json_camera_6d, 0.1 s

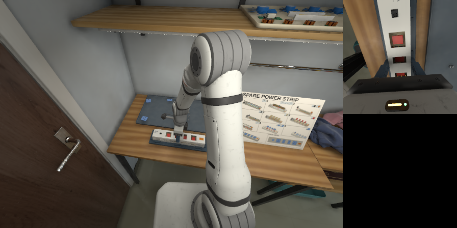R 43 131 787, -1 72 70, 17 -69 71, 57. Base. Camera 726, 0 -67 -74
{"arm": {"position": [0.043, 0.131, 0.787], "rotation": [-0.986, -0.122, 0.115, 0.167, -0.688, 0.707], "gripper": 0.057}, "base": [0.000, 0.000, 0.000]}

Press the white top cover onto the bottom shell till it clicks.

{"arm": {"position": [0.042, 0.134, 0.786], "rotation": [-0.986, -0.120, 0.114, 0.165, -0.685, 0.710], "gripper": 0.048}, "base": [0.000, 0.000, 0.000]}
